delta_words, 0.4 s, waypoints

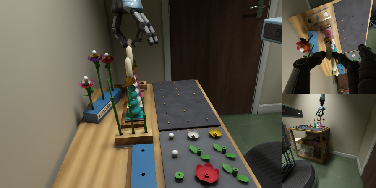R -63 191 829, -2 98 -20, 94 -5 -32, 14, tips 0 -20 175, 30 98 175, 0 17 178, -30 98 176. Base. Camera 1252, -4 46 89, 100 10 0

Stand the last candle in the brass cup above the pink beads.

R right 1 down 25 away 2 close 14t500515494i500500500m500477490r500500500 B500500500
